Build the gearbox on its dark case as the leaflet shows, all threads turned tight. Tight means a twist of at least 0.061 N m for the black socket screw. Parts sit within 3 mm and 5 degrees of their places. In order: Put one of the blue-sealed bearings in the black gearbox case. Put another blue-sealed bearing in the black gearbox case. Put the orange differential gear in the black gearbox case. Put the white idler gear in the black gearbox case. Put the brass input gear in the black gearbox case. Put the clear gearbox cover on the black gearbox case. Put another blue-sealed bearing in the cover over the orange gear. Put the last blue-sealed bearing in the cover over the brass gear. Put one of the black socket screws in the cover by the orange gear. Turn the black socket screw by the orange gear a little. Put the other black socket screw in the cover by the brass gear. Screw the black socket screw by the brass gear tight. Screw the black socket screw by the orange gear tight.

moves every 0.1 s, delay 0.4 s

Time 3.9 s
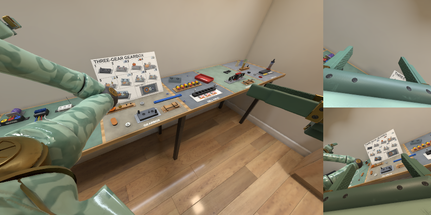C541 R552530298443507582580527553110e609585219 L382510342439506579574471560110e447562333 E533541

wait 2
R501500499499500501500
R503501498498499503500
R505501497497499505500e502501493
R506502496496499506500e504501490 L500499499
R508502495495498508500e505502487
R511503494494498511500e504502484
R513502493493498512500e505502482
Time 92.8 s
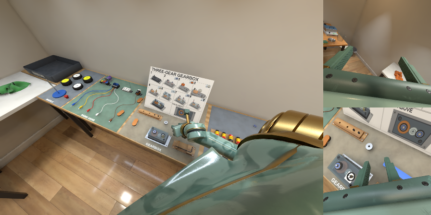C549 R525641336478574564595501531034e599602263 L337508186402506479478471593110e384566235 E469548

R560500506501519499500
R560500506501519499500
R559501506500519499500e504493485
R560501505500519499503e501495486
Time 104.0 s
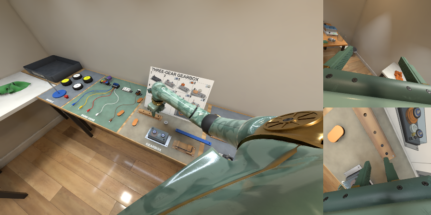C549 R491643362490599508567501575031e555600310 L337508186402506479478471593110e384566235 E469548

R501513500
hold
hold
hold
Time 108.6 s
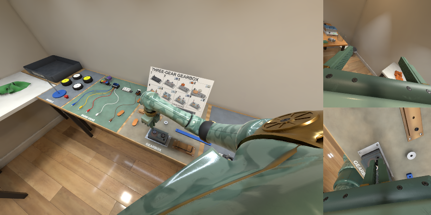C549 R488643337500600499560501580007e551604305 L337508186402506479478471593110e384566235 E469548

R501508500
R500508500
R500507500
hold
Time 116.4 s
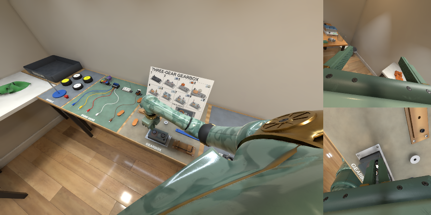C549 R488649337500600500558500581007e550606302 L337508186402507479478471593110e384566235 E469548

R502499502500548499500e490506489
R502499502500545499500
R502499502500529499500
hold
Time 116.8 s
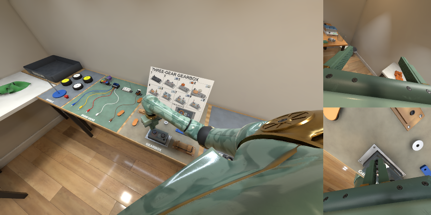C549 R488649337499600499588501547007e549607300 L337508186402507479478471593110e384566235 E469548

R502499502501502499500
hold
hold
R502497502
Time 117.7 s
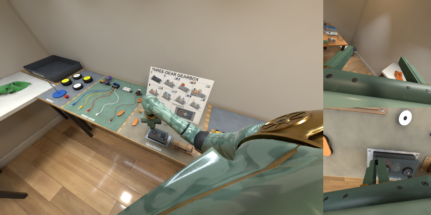C549 R488649337500600499599500489007e545609295 L337508186402507479478471593110e384566235 E469548

R502494502501500500507
hold
hold
R500496500
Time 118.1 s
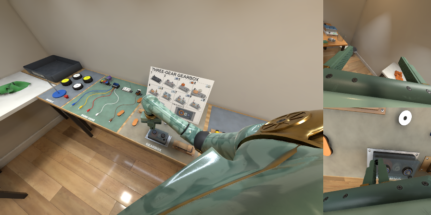C549 R488649336500600499599500489009e545609295 L337508186402507479478471593110e384566235 E469548

R501489500
R502487504500496500500
R503490511500489500500
R505495515500485500504
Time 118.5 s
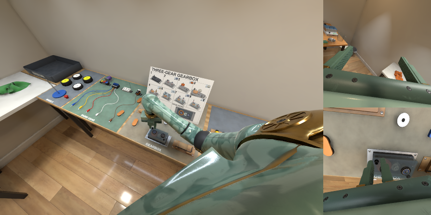C549 R488647337500600500599500489017e545609296 L337508186402506479478471593110e384566235 E469548

R506498516500484500500
R505500515500484500500e501495508
R505500514500485500500
R505499515500484500504
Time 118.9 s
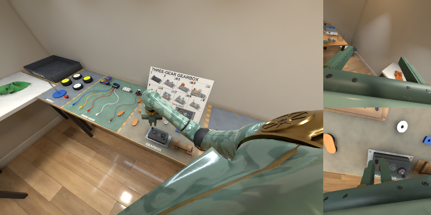C549 R489643340500600500600500499014e545608298 L337508186402506479478471593110e384566235 E469548

R506500518500482500500
R506500519500481501503
R506500519501480501500
R506499518501482500500
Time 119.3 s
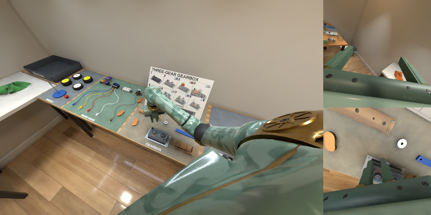C549 R491643347500600499597500522022e546605302 L337508186402506479478471593110e384566235 E469548

R506499515500484500500
R505500514500485500504
R505501515501484500500
R505505516501484501500
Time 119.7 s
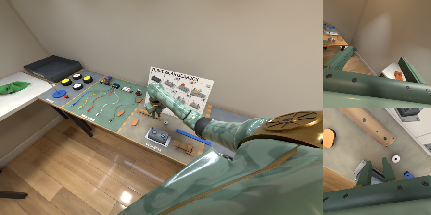C549 R494643355500600499587500549025e547602307 L337508186402506479478471593110e384566235 E469548

R505512515500485501500
R504517511500489500500
R501520505
R500516500
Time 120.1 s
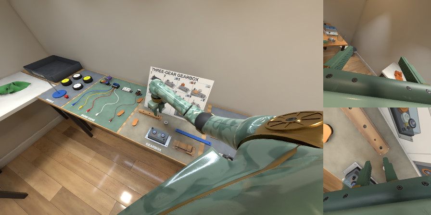C549 R496643361500600500574500568029e548599312 L337508186402506479478471593110e384566235 E469548

R500508499
hold
hold
hold
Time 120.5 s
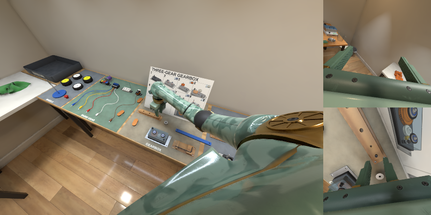C549 R497651365500600499564501577029e547597313 L337508186402506479478471593110e384566235 E469548

R500506499500499500490
R500512498
R500513499
R500509500
R500505500
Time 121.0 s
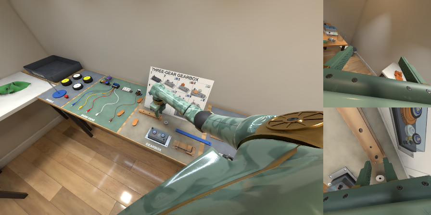C549 R497652365500600499564500576029e547597313 L337508186402506479478471593110e384566235 E469548

hold
hold
R501499500500500500481
hold
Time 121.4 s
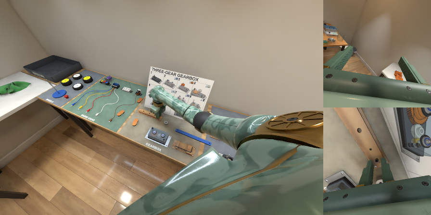C549 R497657365500600499564500577019e546598312 L337508186402506479478471593110e384566235 E469548

hold
hold
hold
R500500499
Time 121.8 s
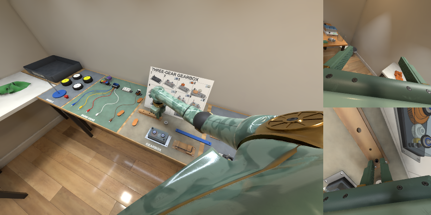C549 R497657365500600499564500577007e546598312 L337508186402506479478471593110e384566235 E469548

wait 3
R500491500
R500481500
R501475500
R501473498e502500500
R502471492500500500500
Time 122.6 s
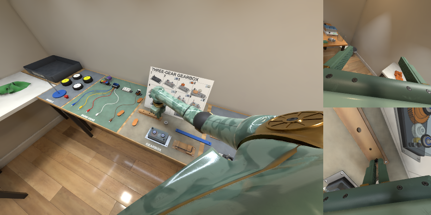C549 R497657365500600499564500577007e546598312 L337508186402506479478471593110e384566235 E469548

R503472483
R506480469500499500500
R509490456
R511496449499498500500
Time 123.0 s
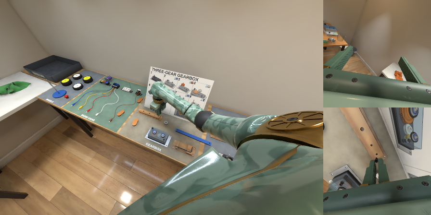C549 R497648365500600500564500577007e548597313 L337508186402506479478471593110e384566235 E469548

R511498447e533504489
R511499447498498499500
R511499446
R510501448
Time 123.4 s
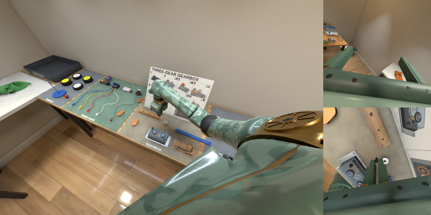C549 R499639353499600501563500578007e555601308 L337508186402506479478471593110e384566235 E469548

R509504454499499500500e522498494
R506510470e514500494
R503515485499499500500
R501511495
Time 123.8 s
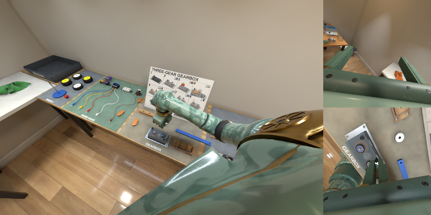C549 R504638331500600500561500579007e568603304 L337508186402506479478471593110e384566235 E469548

hold
hold
hold
R500504500
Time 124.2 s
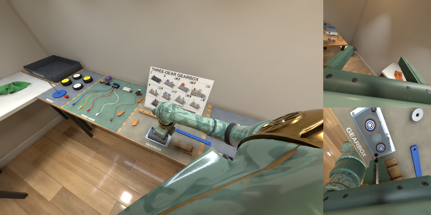C549 R506642317500600500560500580007e574603300 L337508186402506479478471593110e384566235 E469548

R499508500
R499509499
R500509499
R500508500
R500507500
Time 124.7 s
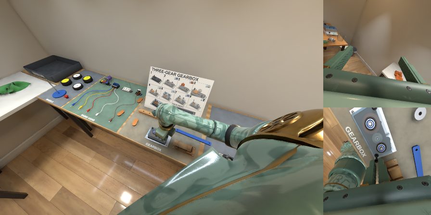C549 R506643317500600500560500580007e574604299 L337508186402506479478471593110e384566235 E469548

hold
hold
hold
hold
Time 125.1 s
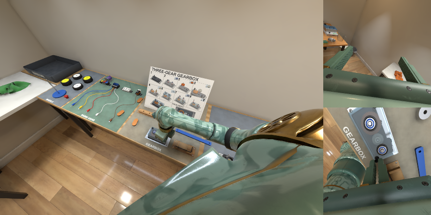C549 R506647317500600500560501580007e574605297 L337508186402506479478471593110e384566235 E469548

R500501500
R500501500500500500510
R500501500500500500505
hold
R500499500
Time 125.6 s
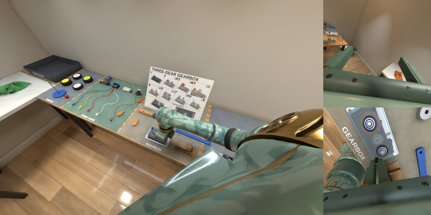C549 R506648317500600500560500580007e574605296 L337508186402506479478471593110e384566235 E469548

hold
R501499500500499500500
R501499500500498500488
R500500500500500500500
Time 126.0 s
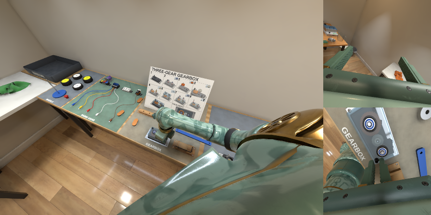C549 R506649317500600500560500580012e574606296 L337508186402506479478471593110e384566235 E469548

R500500500500504500500
R499500499500519500500e497503495
R499500499500534499500
R498500499500541499500e495505493
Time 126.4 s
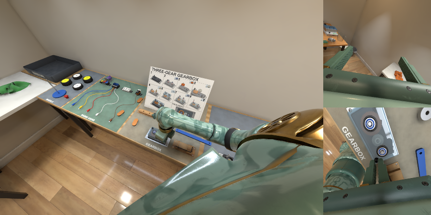C549 R506649317500600500559501581007e574605296 L337508186402506479478471593110e384566235 E469548

R498500499500543500500
R498500500500543500500e495506492
R498500500500543500500
R498500500500543500500e494505492
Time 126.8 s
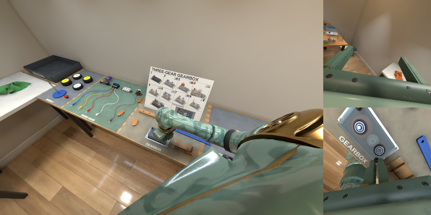C549 R505649317500600500583500556007e573606295 L337508186402506479478471593110e384566235 E469548

R499500501500543500500
R499500501499543499500e493505492
R499500501499540499500
R500500501500525500500
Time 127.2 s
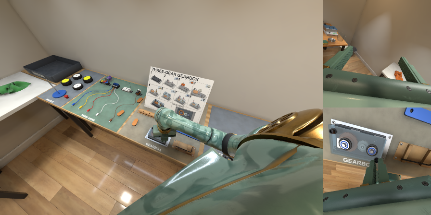C549 R505649317500600500600500496007e571608292 L337508186402507479478471593110e384566235 E469548

hold
hold
R501497500500500499500
R501495500
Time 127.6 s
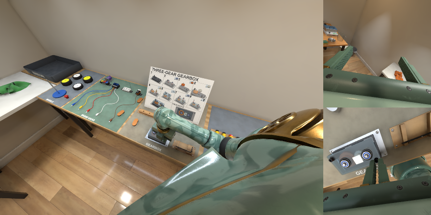C549 R504649317500600499581500441007e568610289 L337508186402507479478471593110e384566235 E469548

R501494500
hold
hold
hold
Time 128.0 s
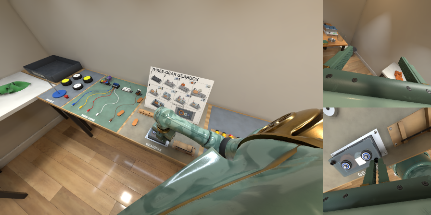C549 R504649317500600499579499438007e568611288 L337508186402507479478471593110e384566235 E469548

R501498500501501500500
R501500500501498500510
R502500500500479500506e502499502
R502500500500457500500
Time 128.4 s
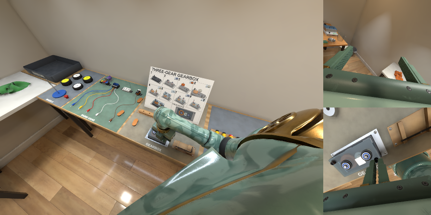C549 R504648317500600499579499438007e568611289 L337508186402506479478471593110e384566234 E469548

R502501500500447501500e507495509
R502500500500446501500
R503499500501445501500e507494509
R503499500501445501500
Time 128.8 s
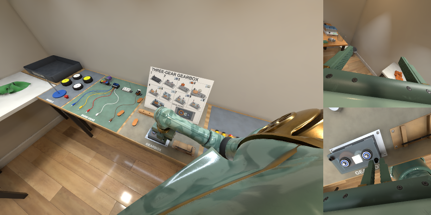C549 R504649317500600499590500455013e568610289 L337508186402506479478471593110e384566235 E469548

R502500500500445501500e505495507
R502500501500449500500
R501499500500467500500
R501499500500490501487
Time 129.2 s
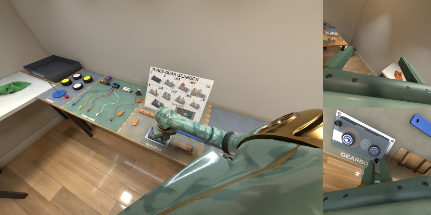C549 R505649317500600500594500533013e572608293 L337508186402506479478471593110e384566235 E469548

R500499499500515501500
R499499498500534500500e497504493
R499499498500542499500
R499500498499544499500e495505492
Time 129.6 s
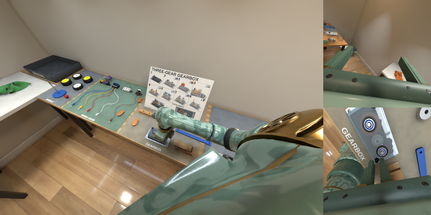C549 R506648317500600499560500580013e573605296 L337508186402506479478471593110e384566235 E469548

R499500499499544500500
R499500499500543500500e494506493
R499500500500543499500
R498500500500543499500e493505493
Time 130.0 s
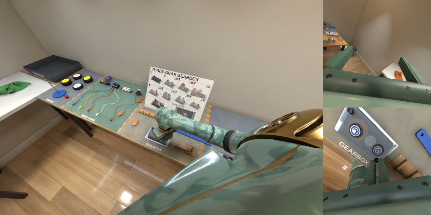C549 R505649317500600500590500544007e573607294 L337508186402506479478471593110e384566235 E469548

R499500500499544499500
R499499500500541500500e493505492
R500499500500527500500
R500499500500508500510
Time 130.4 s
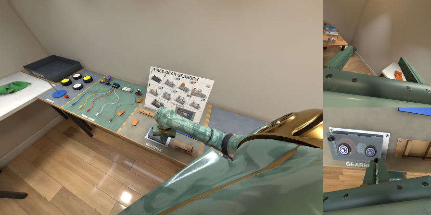C549 R505648317500600500598500481007e571609291 L337508186402507479478471593110e384566235 E469548

R501499500500480500505
R502500500500457500500e506495508
R503500500500447500500
R502500500500446501500e507494508
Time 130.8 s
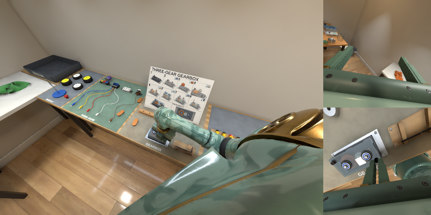C549 R504648317500600500579500438007e568611288 L337508186402507479478471593110e384566235 E469548

R502499500500446501500
R503500500500445501500e506495507
R502500500500445501500
R502500500501449501500
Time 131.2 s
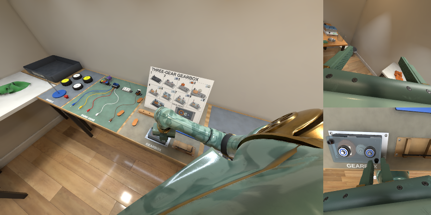C549 R505648317500600500600500494017e570609292 L337508186402506479478471593110e384566235 E469548

R502499500501467501500
R501499500500489500488
R500499499499515500500e497503496
R499499499500534500500
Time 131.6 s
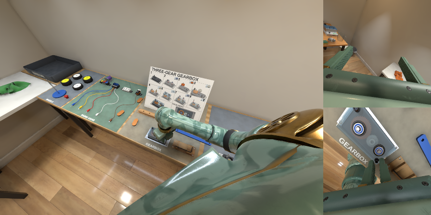C549 R505649317500600499574500567012e573606295 L337508186402506479478471593110e384566235 E469548

R498499499500542500500e495505492
R498499499500543500500
R498499500500543499500e494505493
R498499500500543499500
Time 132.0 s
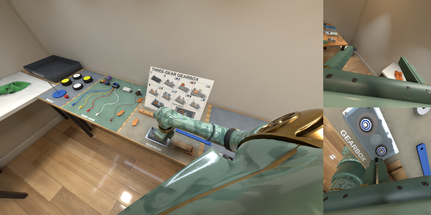C549 R506649317500600499572501570007e574606296 L337508186402506479478471593110e384566235 E469548

R498499500500544500500
R498499501500544500500e494505492
R499499501500544500500
R499499501500541499500e493505492
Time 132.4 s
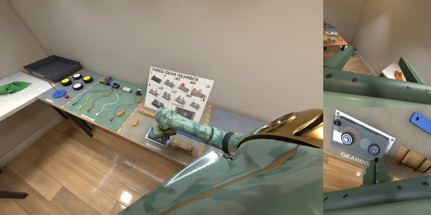C549 R505649317500600499599500514007e572608293 L337508186402506479478471593110e384566235 E469548

R500499501500526499500
R501499501500508500510
R502499500500481500506
R502500500500458500500e506496508
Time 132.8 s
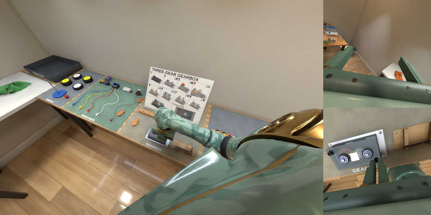C549 R504649317499600500587500451007e569610290 L337508186402507479478471593110e384566235 E469548

R502500500500447501500
R502500500500445501500
R502500500501445501500e506495508
R503500500501446501500
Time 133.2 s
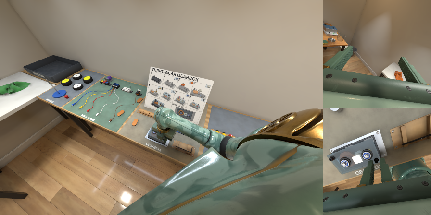C549 R504649317500600499589499455013e569610290 L337508186402506479478471593110e384566235 E469548

R502499500500446501500e506495506
R502499500500449500500
R502500499500467500500
R501500500500489500487
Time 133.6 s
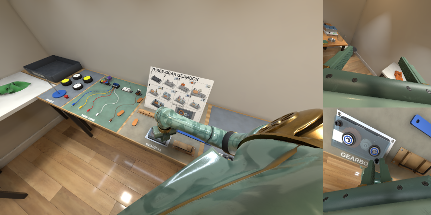C549 R505649317500600500594500534013e572607294 L337508186402506479478471593110e384566235 E469548

R500500499500515500500
R499499499500534500500e497505493
R498499499500542500500
R498499499500544500500e495506492
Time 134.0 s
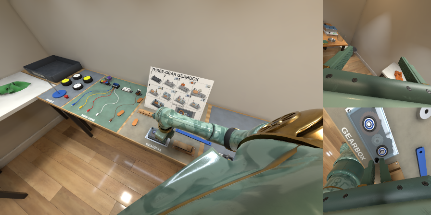C549 R506649317500600500560500580012e574605296 L337508186402506479478471593110e384566235 E469548

R498499500500544500500
R498499500500544500500e495505493
R498499500500543500500
R499500501500543499500e493505492
